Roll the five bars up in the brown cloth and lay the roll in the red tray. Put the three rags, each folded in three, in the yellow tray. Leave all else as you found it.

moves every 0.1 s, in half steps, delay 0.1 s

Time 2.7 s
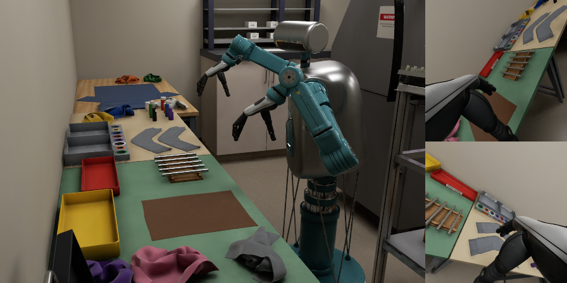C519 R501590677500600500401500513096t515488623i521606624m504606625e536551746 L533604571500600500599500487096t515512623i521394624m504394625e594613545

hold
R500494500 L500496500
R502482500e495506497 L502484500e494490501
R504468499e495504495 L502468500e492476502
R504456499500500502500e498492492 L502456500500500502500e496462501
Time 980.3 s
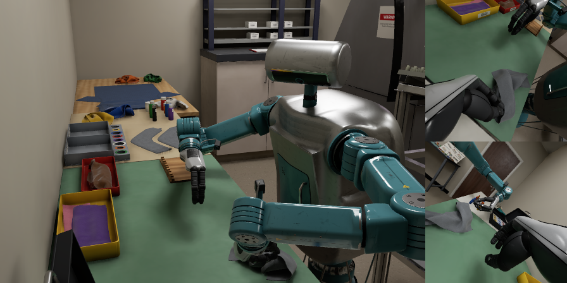C519 R489627505503594466509465407024t515528624i521566625m504566625e486622609 L531632450572550548568438461000t513458624i521451625m504450625e583590402

L492486500t502497499
L494492501m500501500
hold
hold
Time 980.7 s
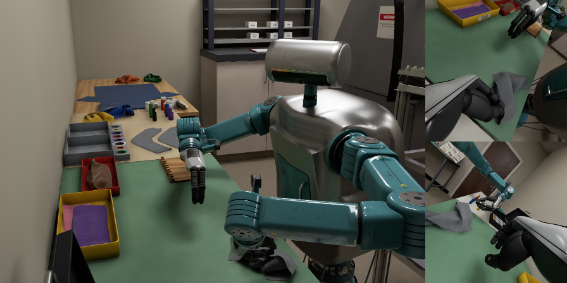C519 R489627505503594466509465407024t515528624i521566625m504566625e486622609 L529630450572550548568438462000t513458624i522450625m504450625e581590403

hold
R503500497502500500500m500501500 L498498499499502502500
R507500494502502500500t501499500i500501500 L493496498499504506500
R514502488504506499500 L485490497501508514500t501500500i500498500m500499500e496490501
R523504484506510499500t500498500m500501500 L479482497501514522500t501502500i501496500m500497500
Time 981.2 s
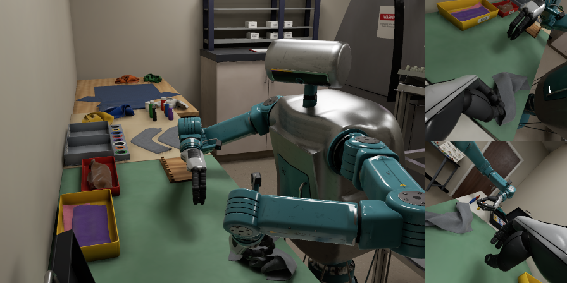C519 R490627504503594467507466406024t515527624i521567625m504567625e486621608 L528629450572552546569440460000t513458624i522450625m504450625e581590403

R530504480508512500500t500499500 L474478496502518526500t501508500i501488501m500491500
R532506478510512500500t500498500i500501500m500502500 L470478495503518530500t501504501i501495501m500496500
R531506476510512498500t500499500 L468476493502518533500t501508500i499492500m500493500
R532506478508512498500t500498500i500502500m500502500 L470476493501518531500t501504500i499498500m500497500
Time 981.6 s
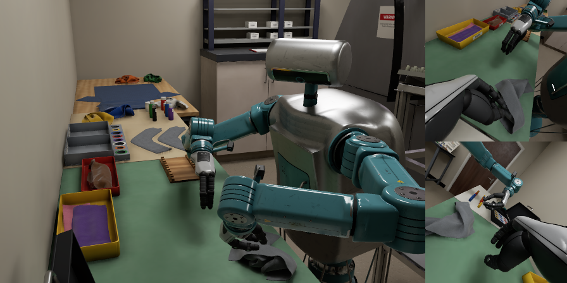C519 R496629500501596473499473404027t515526624i521568625m504568625e485620602 L522625449565566538575456450006t514463624i523442626m504444625e578588403

R532504478508512500500t500499500 L470476495501520531500t500506500i499494500m500494500
R534506478510512500500t500499500 L470476495503520530500t500502500i500498500m500497500
R533506476510512498500 L471476492503518530500t500504500i499496499m500495500
R531506476508512498500t500499500i500501500m500501500 L472478494503518530500t501502500i499499499m500497500
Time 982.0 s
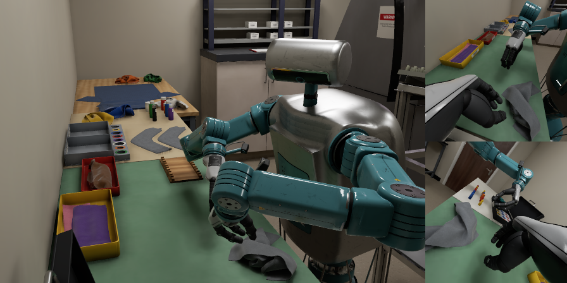C519 R503630496500598479490480403030t515524624i521569625m504569625e484620593 L515621447553579531574474439015t514468624i522437626m504438625e576587403

R530506478508512500500 L470480497501520531500t501504500i500497500m500496500
R528508479508510500500 L471482501502520533500
R524508480506510501500e500492459 L471484501504518532500e494492501
R522508480506510499500e501492463 L474484502503518530500i500499500
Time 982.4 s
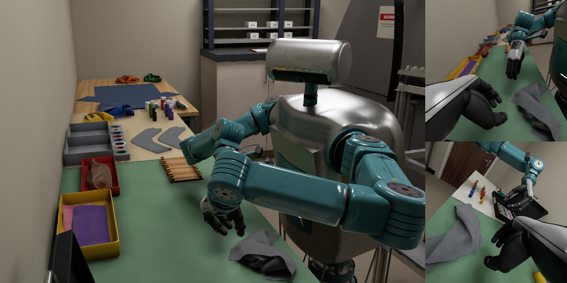C519 R509632491499599485482485403031t515524624i521570625m504570625e485619582 L508617446537589526569492428023t515472624i521435625m504434625e574586404

R520510481506508499500 L472484505501518531500
R520510479506508499500 L472486505501518531500
R522510480506508501500 L472488505501518531500
R520508479506508501500 L472488505503520530500
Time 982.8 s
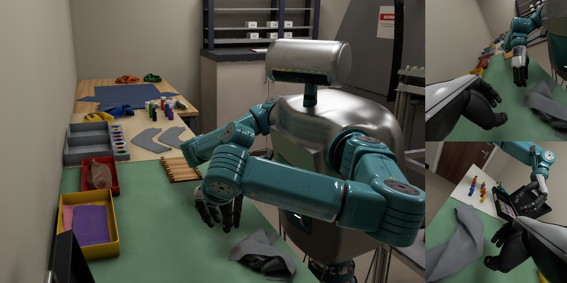C519 R514634487499599490475490404031t515524624i521570625m504570625e486618574 L501614447520595523558507419023t515472624i521434625m504434625e572585404

R520510481506508499500 L472486505504520532500
R520510481506508499500 L474488504502518533500
R518510481506508499500e507490470 L476488504501516529500
R517508484504506501500e504482474 L478490503502516524500
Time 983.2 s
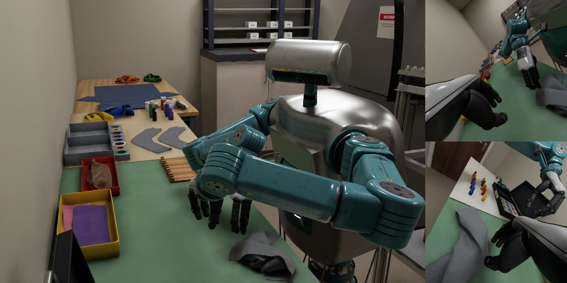C519 R518636483499600494469495405031t515524624i521570625m504570625e488617567 L495611448500597523543521412023t515472624i521434625m504434625e570586404

R512504489502504500500e500482484 L484494502502510516500
R507502494502502500500e496484493 L492496500502506510500
Re498490499 L496498501501502504500
hold
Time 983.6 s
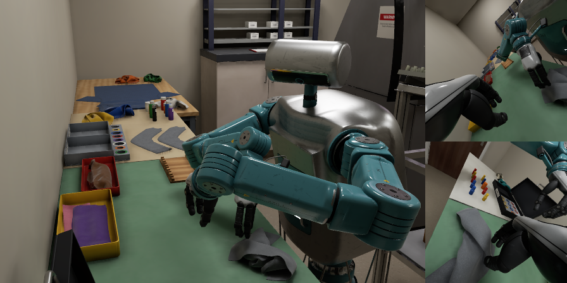C519 R520637481499600497467497406031t515524624i521570625m504570625e488613563 L491610448491597525534526410023t515472624i521434625m504434625e568587405

hold
hold
R500516500e495494505
R500532500e490488511
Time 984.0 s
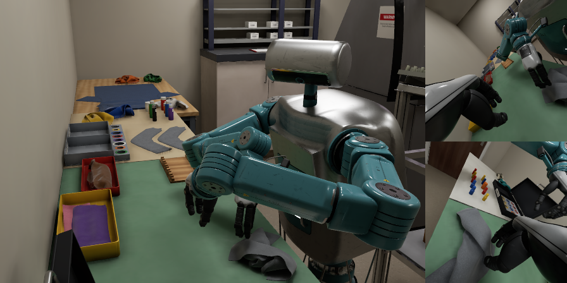C519 R520637481499600497467497406031t515524624i521570625m504570625e488613563 L491610448491597524534526410023t515472624i521434625m504434625e568587405

R500536500e488484511
R500536500e492486510
R500536500e496498509
R500534500
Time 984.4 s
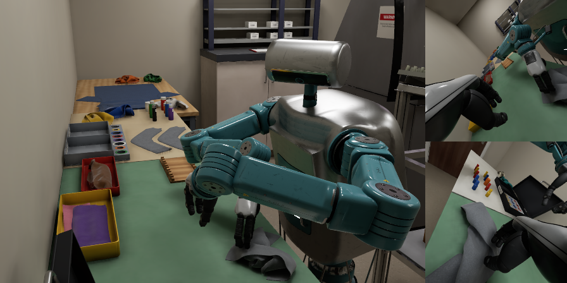C519 R520645481499600497467497406031t515524624i521570625m504570625e487610565 L491610448491597524534526410023t515472624i521434625m504434625e568587405

R500522500
R498508500
hold
Rt500502500m500499500
Rt501509498i500495499m500497499
Rt501516496i499491498m500495498
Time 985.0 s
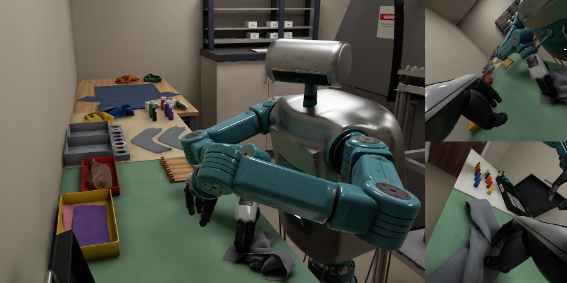C519 R520648481499600496467496406031t515524624i521570625m504570625e487611565 L491610448491597524534526410023t515472624i521434625m504434625e568587405

Rt501517496i499490498m500495499
Rt501513496i500491498m500495499
Rt501508498i500494499m500496500
Ri500495499m500496499
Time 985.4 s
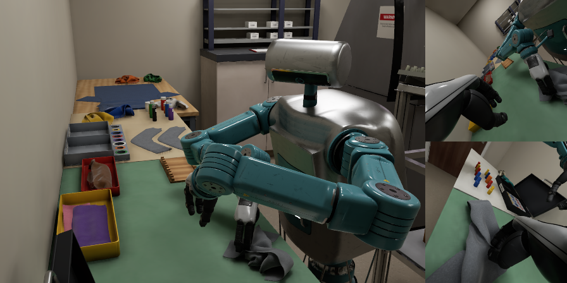C519 R520649481499600496467496406007t516541620i520560623m504565624e487612566 L491610448491597524534526410023t515472624i521434625m504434625e568587405

Rt500502500m500497500
Rt500503500i500496500m500497500
hold
Rt500505499i500495499m500497500
Rt500504499
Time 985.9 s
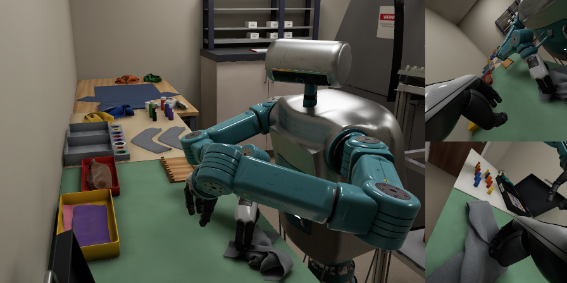C519 R520648481499600496467496406000t517543621i521558624m504559623e487612566 L491610448491597524534526410023t515472624i521434625m504434625e568587405

Rt500507498i500493498m500497500
Rt500506498
Rt500508497i500492497m500497499
Rt500509497i499491497
hold
Rm500498500
Rt501509497i500490497
hold
Rt501510496m500498499
Ri499489496m500498499
Rt500511496
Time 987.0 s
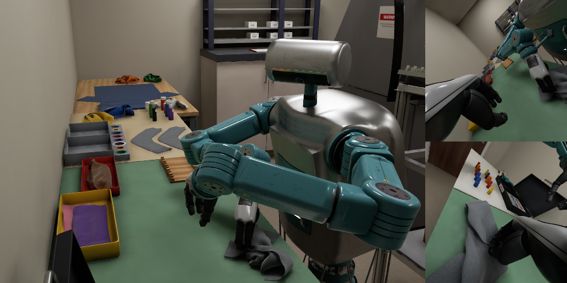C519 R520648481499600496467496406000t516544622i521558625m504554623e487612566 L491610448491597524534526410023t515472624i521434625m504434625e568587405

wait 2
Rm501498500
hold
R500502500
R500500500t501511495i499488496m500497499
R500498500
R498494500t501512495
R496484501
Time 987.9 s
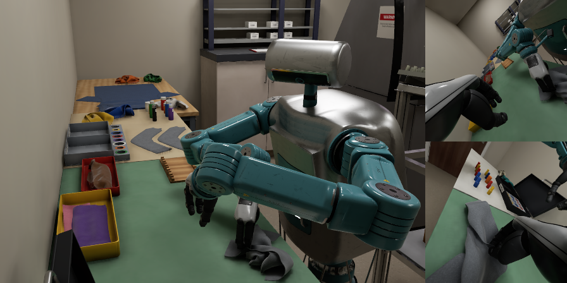C519 R520648481499600497467497406000t516544622i520557625m504553624e487611565 L491610448491597524534526410023t515472624i521434625m504434625e568587405

R494474499
R490468500
R488466503498498499500
R482462504494492499500
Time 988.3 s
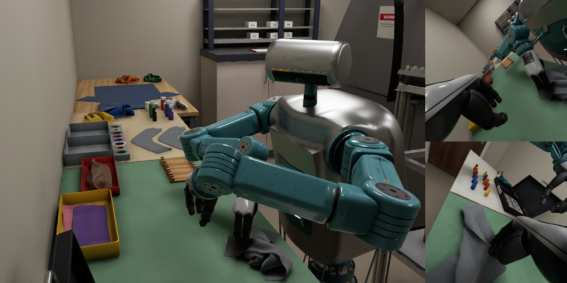C519 R518642481499600496467496406000t516544622i520557625m504553624e486609565 L491610448491597524534526410023t515472624i521434625m504434625e568587405

R479460507492488500500
R474456510490484500500
R470454513487480499500
R468454514485476499500
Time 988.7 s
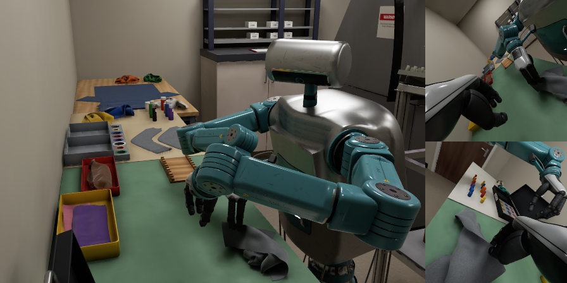C519 R514633483500599490476490403000t516544622i520557625m504553624e483606571 L491610448491597524534526410023t515472624i521434625m504434625e568587405

R468454514484476500500
R468454514483476498500e488490552
R466456514485476497500
R463458515483474498500
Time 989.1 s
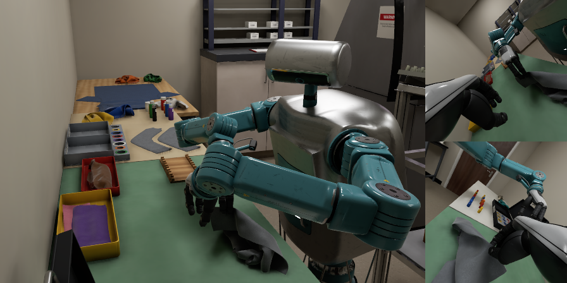C519 R507623485504598478494479403000t516544622i520557625m504553624e480604582 L491610448491597524534526410023t515472624i521434625m504434625e568587405

R461460516483472498500
R459462516482472500500
R457464517482472500500
R455466517479470499500
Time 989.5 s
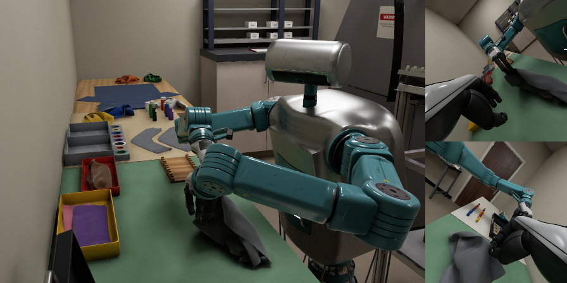C519 R499614488510594467514466407000t516544622i520557625m504553624e479604591 L491610448491597524534526410023t515472624i521434625m504434625e568587405

R456466515479470499500
R458468514481472498500
R464472513485476499500i500488496
R477482508490484500500
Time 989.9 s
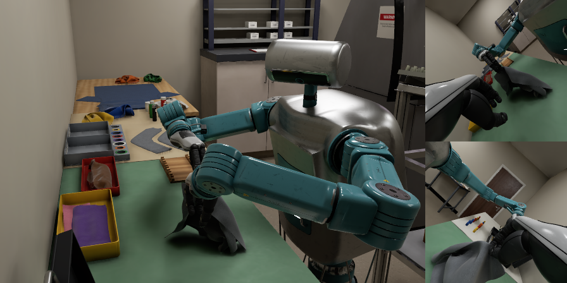C519 R490607491519588457532453418000t516544622i520557625m504553624e480608594 L491610448491597524534526410023t515472624i521434625m504434625e568587405

R488490503494490501500t501513495m500497499
R494496501i499488495
hold
Rt501514494
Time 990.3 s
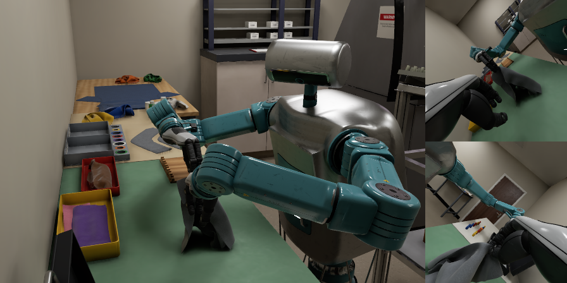C519 R487605492522587455537450422000t516543622i521556625m504553624e480609592 L491610448491597524534526410023t515472624i521434625m504434625e568587405

hold
hold
hold
hold
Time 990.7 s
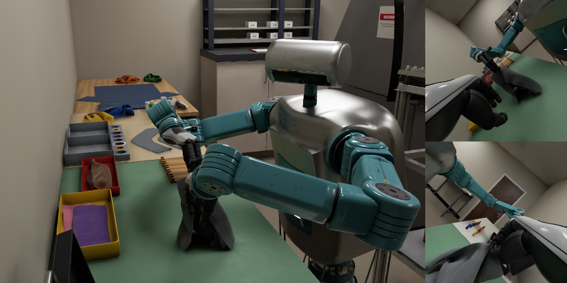C519 R487605492521587455537450422000t516543622i521556625m504553624e480609592 L491610448491597524534526410023t515472624i521434625m504434625e568587405

hold
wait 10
R500496500498500499500
R500492500493500496500 L500496498502500501500
R500484498486498493500 L499492494505500503500
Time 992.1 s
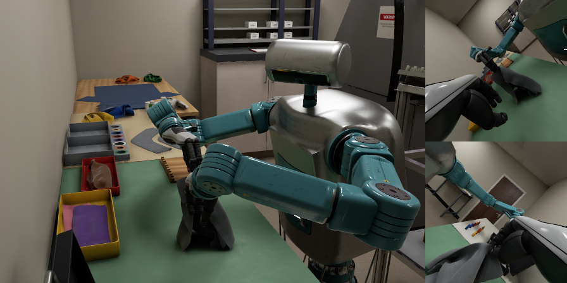C519 R487604492522586454537449422000t516543622i521556625m504553624e480609592 L491610448491597525534526410023t515472624i521434625m504434625e568587405

R500476498481496490500 L496488491507500502500
R501470496476496485500 L495484489509500504500
R501468496472496484500 L495480489511500504500
R499466496472496484500 L495480489511500504500
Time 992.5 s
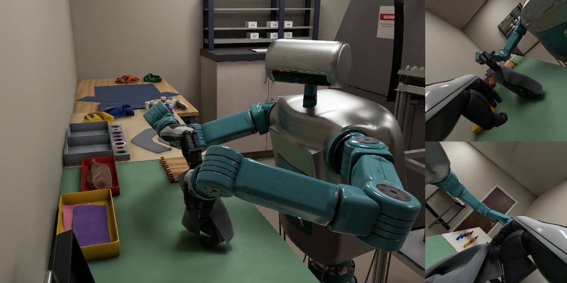C519 R488598491530576442533434432000t516543622i521556625m504553624e482614592 L490607446489595530533532411023t515472624i521434625m504434625e568587405

R499466494472498484500 L495482489511500504500
R501466494472498484500 L495482489511500504500
R501466494470496485500e515528484 L495482489512500505500
R501466496470496485500e516528480 L496482491512500505500
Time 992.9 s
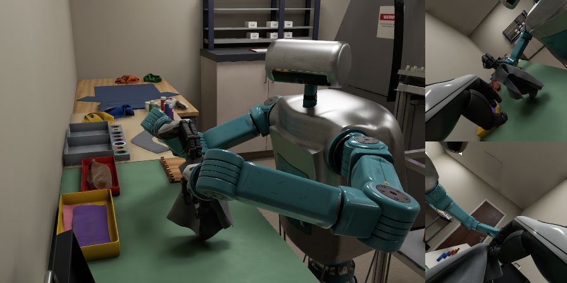C519 R488590489540557428526418449000t516543622i521556625m504553624e485621589 L489602444486591538532541415023t515472624i521434625m504434625e568588405

R499468496472496486500 L496484491509500504500
R501470494474496486500 L495484489509500504500
R501474494476498487500 L496484491509500502500
R501482496484498492500 L497490495506500501500
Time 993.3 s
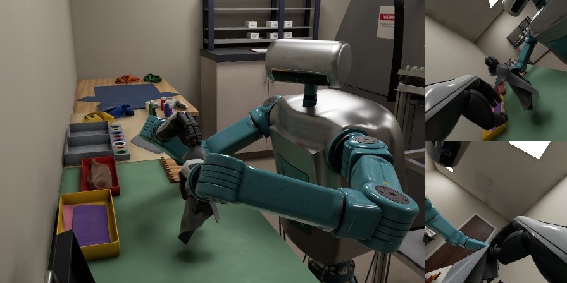C519 R488582488547537420518407468000t516543623i521556625m504553624e488627583 L488598442483588545531548418023t515472624i521434625m504434625e568588405

R500490498491500496500 L498494499502500501500
R500496500 L500498498
hold
hold
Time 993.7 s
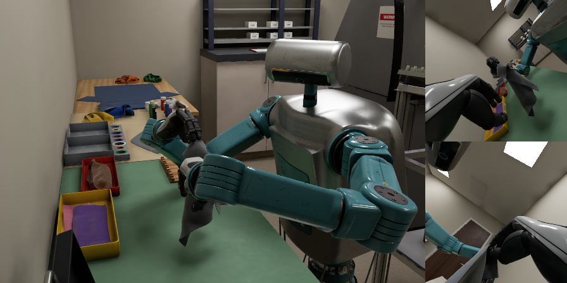C519 R488580487548531418515405473000t516543623i521556625m504553624e490629581 L488597442482587547530550419023t515472624i521434625m504434625e567588405

hold
hold
hold
hold
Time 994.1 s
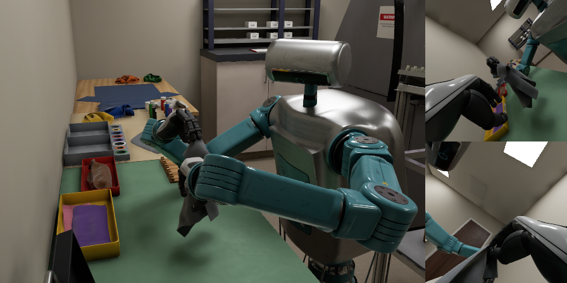C519 R488580487548531418515405473000t516543623i521556625m504553624e490629581 L488597442482587546530550419023t515472624i521434625m504434625e567588405

hold
hold
hold
hold
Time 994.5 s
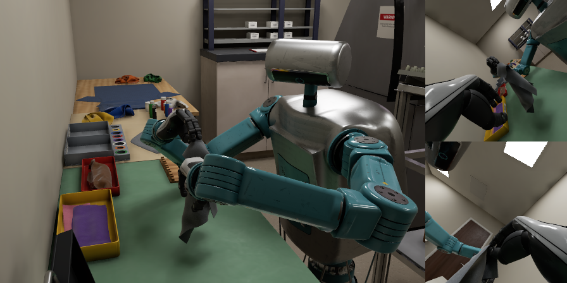C519 R488580487548531418515405473000t516543623i521556625m504553624e490629581 L488597442482587546530550419023t515472624i521434625m504434625e567588405

hold
hold
hold
hold
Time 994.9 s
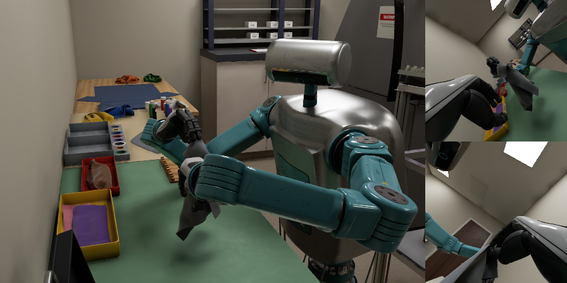C519 R488580487548531418515405473000t516543623i521556625m504553624e490629581 L488597442482587546530550419023t515472624i521434625m504434625e567588405

hold
hold
hold
hold
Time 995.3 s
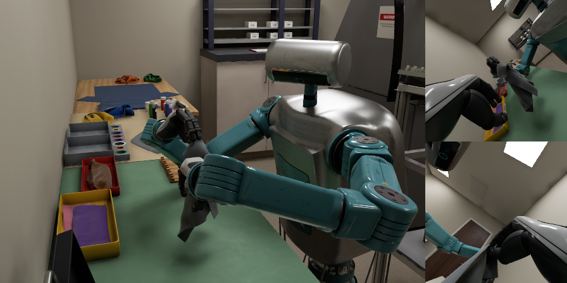C519 R488580487548531418515405473000t516543623i521556625m504553624e490629581 L488597442482587546530550419023t515472624i521434625m504434625e567588405

hold
hold
hold
hold
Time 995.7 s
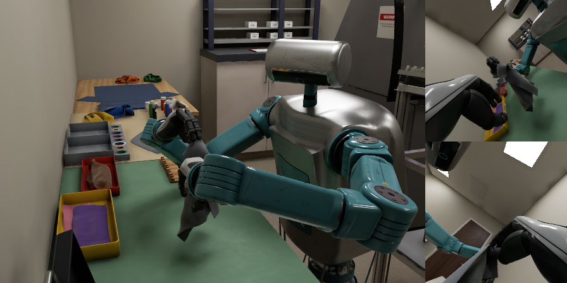C519 R488580487548531418515405473000t516543623i521556625m504553624e490629581 L488597442482587546530550419023t515472624i521434625m504434625e567588405

hold
hold
hold
hold
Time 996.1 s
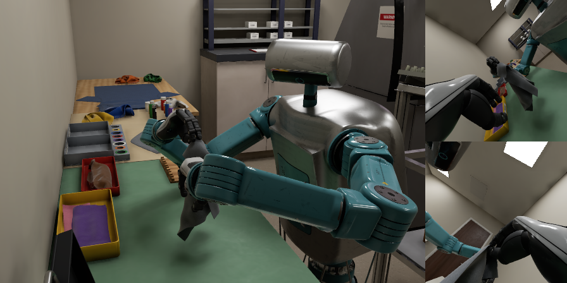C519 R488580487548531418515405473000t516543623i521556625m504553624e490629581 L488597442482587546530550419023t515472624i521434625m504434625e567588405

hold
hold
hold
hold
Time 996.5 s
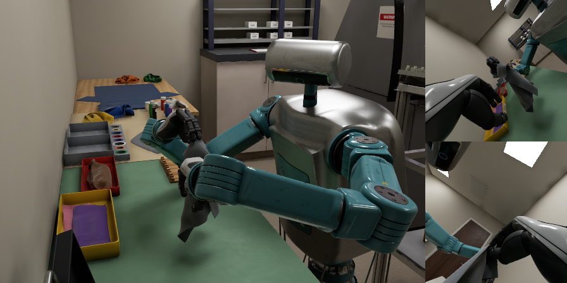C519 R488580487548531418515405473000t516543623i521556625m504553624e490629581 L488597442482587546530550419023t515472624i521434625m504434625e567588405

hold
hold
hold
hold
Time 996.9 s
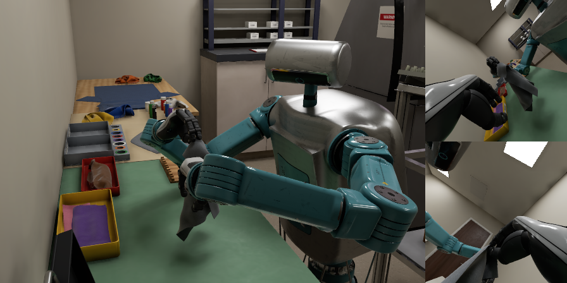C519 R488580487548531418515405473000t516543623i521556625m504553624e490629581 L488597442482587546530550419023t515472624i521434625m504434625e567588405

hold
R500498500 L500502500504498499500
R498496500500504500500 L499504502505496497500
R493494504500508500500 L497506505511490493500
R489492507500514500500 L495508505518484489500
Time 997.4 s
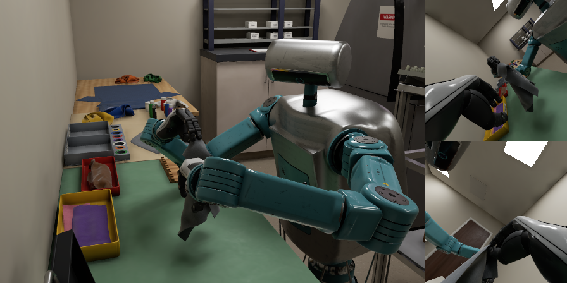C519 R488580487547531417515405473000t516543623i521556625m504553624e490629581 L488598442483586548532551420023t515472624i521434625m504434625e568589405

R487488507500518500500 L495512505521480487500
R487486507500520500500 L496514507523478484500
R485486508500520498500 L494514510525476484500
R485488508500520498500 L494514508525476486500
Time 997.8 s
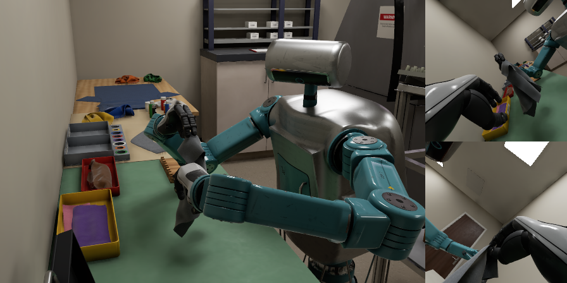C519 R485577489536531412512405471000t516543623i521556625m504553624e489629586 L487600444483580558548558434023t515472624i521434625m504434625e572591404

R485488508500520500500 L494514508525478486500e528524497
R487486507498520500500 L496514507525478484500e526526498
R485486508500520500500 L496516509525476484500e528520497
R485486506500520500500e486476536 L496514509525476486500e529516499
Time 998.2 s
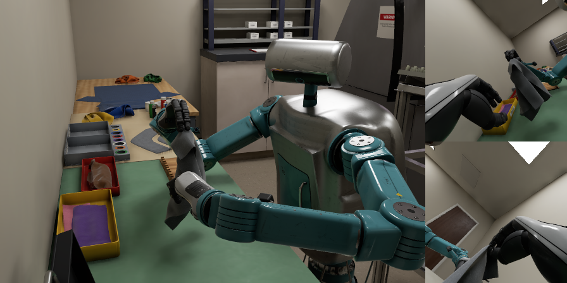C519 R481575490523530408507405470000t516543623i521556625m504553624e488628591 L485602446481570569564562455023t515472624i521434625m504434625e578596403

R485486506500520500500e487472538 L494514510525478486500e527514500
R485488508500520500500 L494514510525478484500e525512500
R487488507500520500500 L494514510525476484500e525510500
R487486505500520500500 L496514511523476486500e525508500
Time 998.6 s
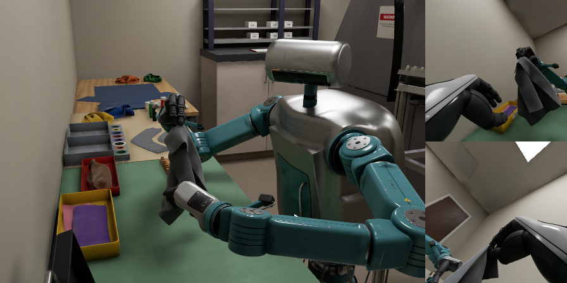C519 R477572491509531405502405469000t516543623i521556625m504553624e485623599 L484605449476559577577560479023t515472624i521434625m504434625e583599403

R487488505500520500500e489460531 L495516514523478486500e523510501
R487488507500518502500e498488511 L494516518525478484500e519510502
R487488507500518500500e505520488 L492516525525478484500e515510503
R487490505500520500500 L491516529525476486500e509510502
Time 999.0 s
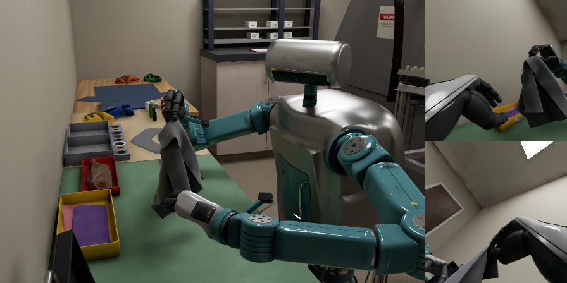C519 R474569493495531405499405469000t516543623i520556625m504553624e483615606 L482608452469547582586552503023t515472624i521434625m504434625e588601403

R484492504500522500500 L489516531525476486500e504510501
R484490504500522500500 L489516533523476484500e499510502
R484492504500520500500 L488518536523478484500
R487490505500520500500 L488514536525478486500
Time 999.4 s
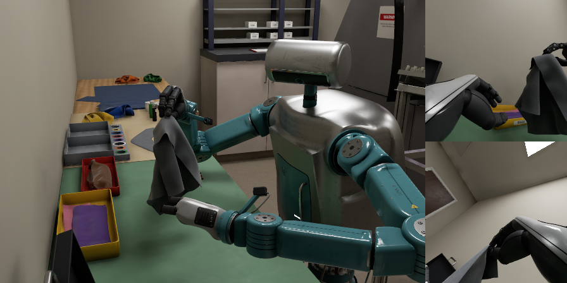C519 R471567494481531407494405470000t516543623i520556625m504553624e486624599 L480611458459536584588538527023t515472624i521434625m504434625e589603403

R484492504500520500500 L488516534525478486500
R484492504500520500500 L489516533525476484500
R486490503500520500500 L490518535525476484500e467498500
R487490505500520500500 L490518535523478484500e459496502
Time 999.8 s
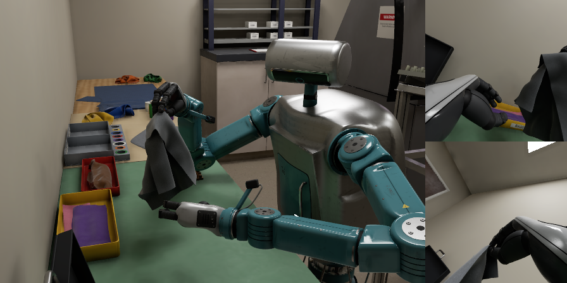C519 R467565495468531411489405471000t516543623i520556625m504553624e488628592 L477614466448525582585521548023t515472624i521434625m504434625e585602403

R486492503500520500500 L489516531521480487500e453490503
R490494502500518500500e501498485 L492512529520482487500e451482503
R494496501500512500500e496492499 L494508520512486491500e462482503
R496496501500506500500 L496506511505492495500e476486502
